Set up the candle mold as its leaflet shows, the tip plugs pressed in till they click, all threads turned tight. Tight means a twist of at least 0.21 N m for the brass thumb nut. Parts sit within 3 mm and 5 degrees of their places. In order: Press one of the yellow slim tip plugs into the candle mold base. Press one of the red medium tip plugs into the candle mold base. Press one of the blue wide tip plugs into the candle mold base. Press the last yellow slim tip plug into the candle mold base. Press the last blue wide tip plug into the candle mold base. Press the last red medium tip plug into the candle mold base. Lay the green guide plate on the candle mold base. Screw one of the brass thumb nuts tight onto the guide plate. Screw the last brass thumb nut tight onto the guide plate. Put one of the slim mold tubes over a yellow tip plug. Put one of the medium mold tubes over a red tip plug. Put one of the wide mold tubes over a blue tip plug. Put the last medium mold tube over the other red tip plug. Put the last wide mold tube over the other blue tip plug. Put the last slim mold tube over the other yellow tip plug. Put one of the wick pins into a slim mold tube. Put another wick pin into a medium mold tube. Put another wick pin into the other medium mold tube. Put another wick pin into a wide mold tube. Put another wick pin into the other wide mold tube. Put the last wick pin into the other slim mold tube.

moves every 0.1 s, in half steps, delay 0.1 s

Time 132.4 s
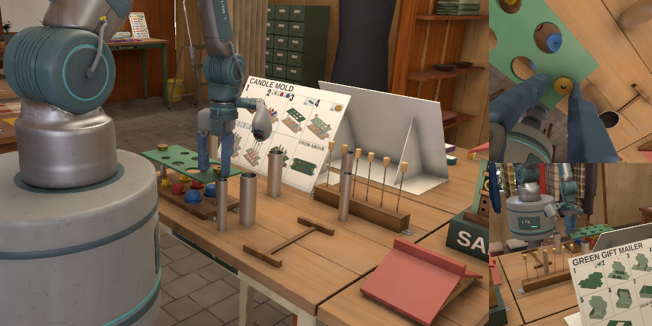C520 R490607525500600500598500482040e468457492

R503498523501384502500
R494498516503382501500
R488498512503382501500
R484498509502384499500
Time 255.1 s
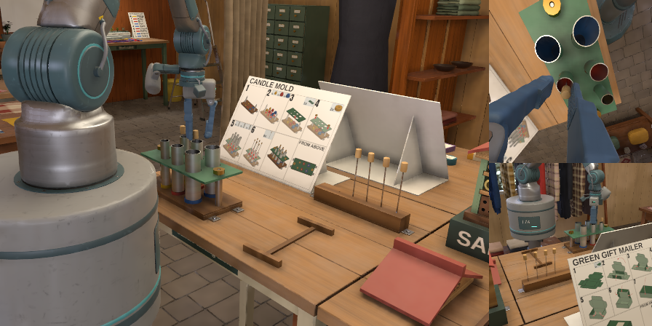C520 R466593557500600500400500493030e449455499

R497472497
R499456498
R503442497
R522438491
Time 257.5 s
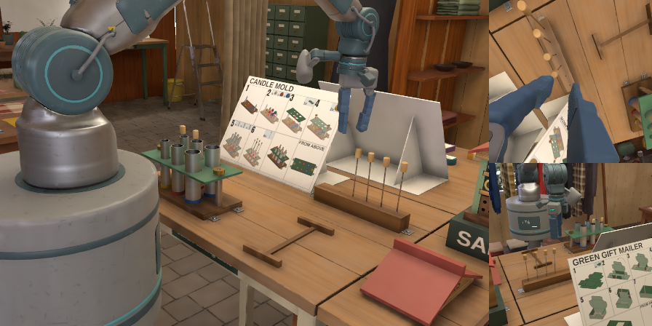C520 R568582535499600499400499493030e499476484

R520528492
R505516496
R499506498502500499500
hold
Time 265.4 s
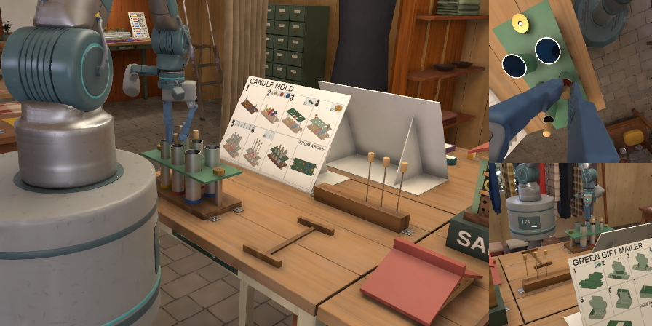C520 R455594546500600500400500493014e444450494

hold
R498502496
hold
hold
R499498498
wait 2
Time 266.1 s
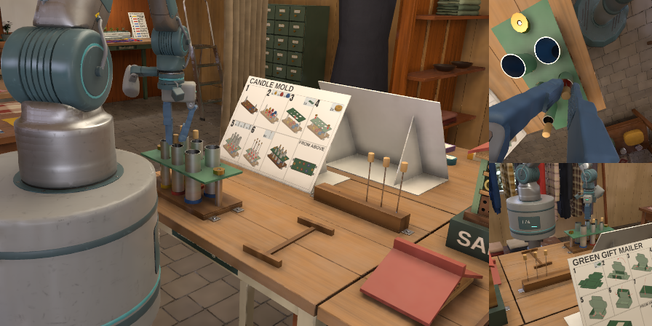C520 R455594546500600500400500493014e444450494

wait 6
R499498498500500500512
hold
hold
hold
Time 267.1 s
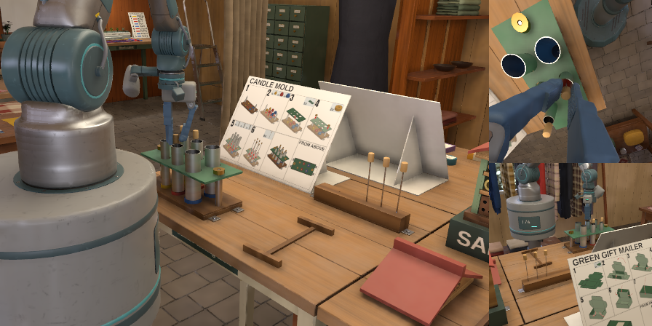C520 R455594546500600500400500493026e444450494

R497496497
R494496496
R494488496
R496476495
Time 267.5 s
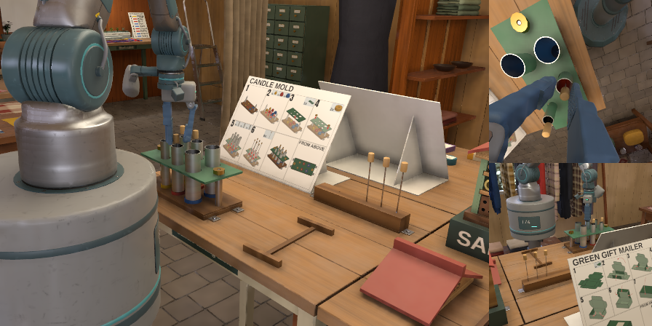C520 R455594546500600500400500493026e443450494

R498460496
R501446497
R516440496
R537444491
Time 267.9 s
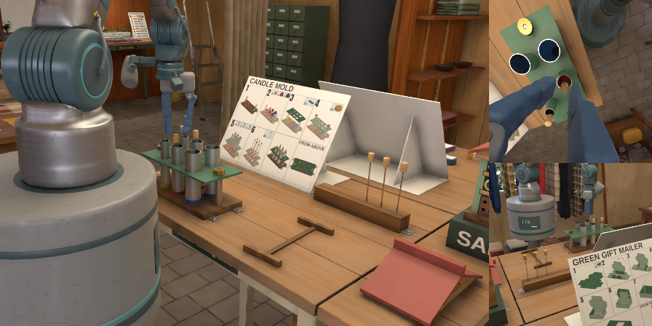C520 R455585546500600500400500493026e442445487

R562452487
R582460483
R594468482
R600478480
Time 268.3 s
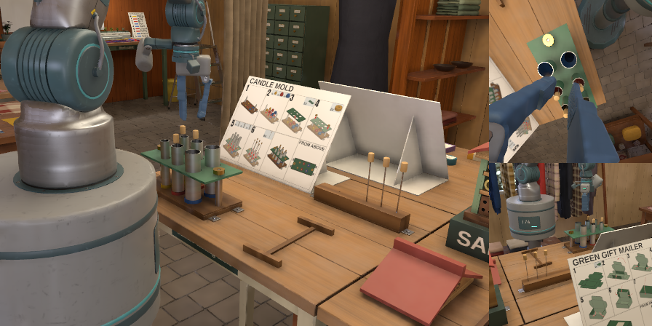C520 R470575543499600501400499493026e448442480

R602484479
R602488479
R603490481
R603492481
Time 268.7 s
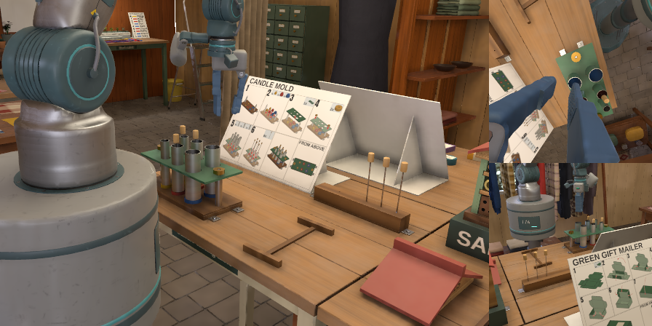C520 R492572540499600500400499493026e458444479

R602496479
R602498479
R603498481
R601498482
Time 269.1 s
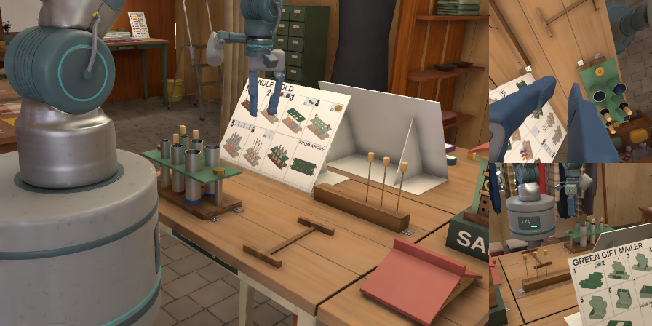C520 R515572536499600500400499493026e469448479

R600500480
R602502479
R602504479
R603506481
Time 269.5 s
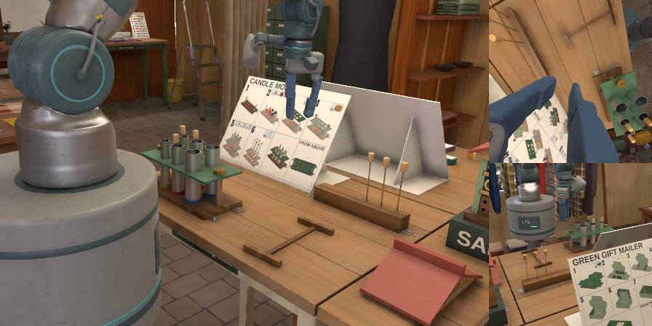C520 R537572532499600500400499493026e481455479

R601508482
R600512480
R598518481
R596526481
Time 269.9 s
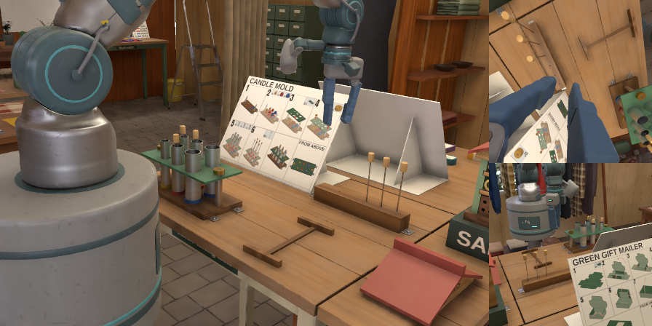C520 R562576528499600500400499493026e494466479

R584534484
R566540486
R541538489
R519532494
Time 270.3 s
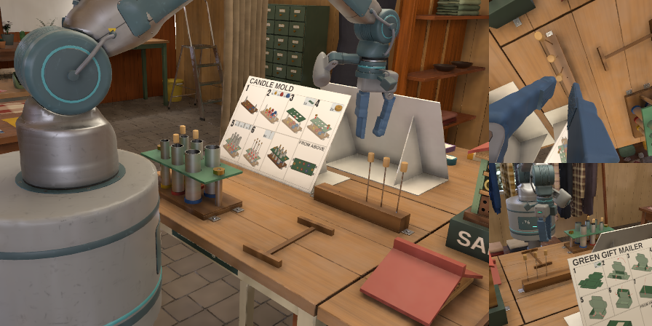C520 R576583526499600500400499493026e504479480

R506520498
hold
hold
hold
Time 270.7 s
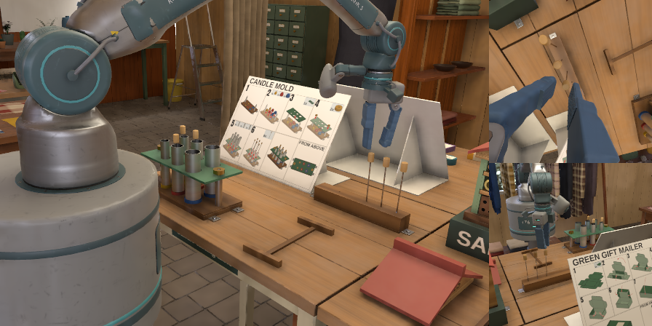C520 R578587526500600500400500493026e505480480

R498508501500500500504
R496516502
R497512499
R497502499
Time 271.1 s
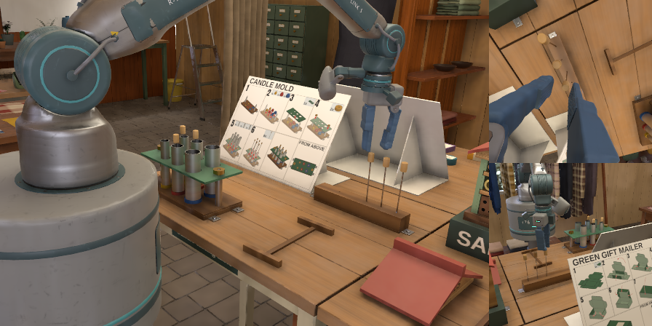C520 R578589526500600500400500493030e505482481

R497510497
R497524499
R499528498
R502520499
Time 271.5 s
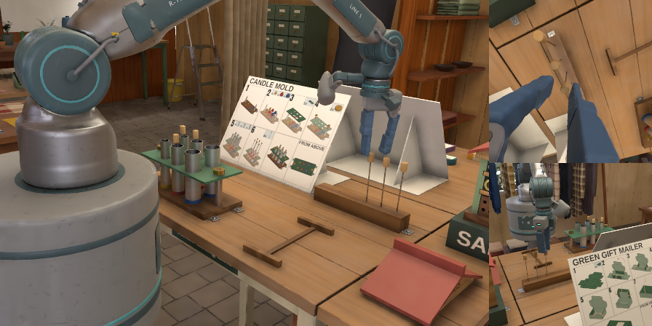C520 R578593526500600500400500493030e506484481

R501510497
R501504497
hold
hold
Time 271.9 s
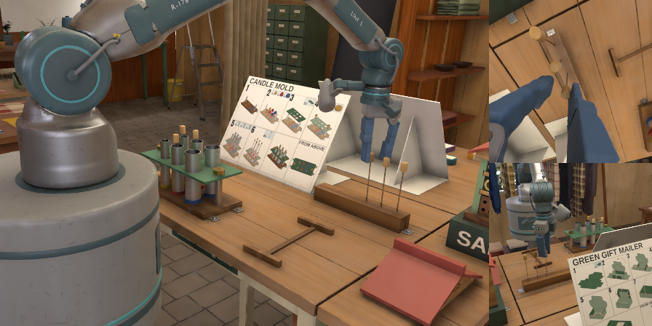C520 R578596526500600500400500493030e507486482

hold
hold
R497496497502500499482
hold
hold
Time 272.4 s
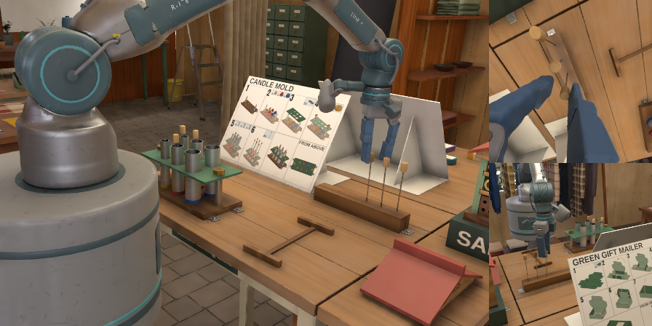C520 R578596526500600500400500493020e507485481

R499498498
hold
hold
R497488499
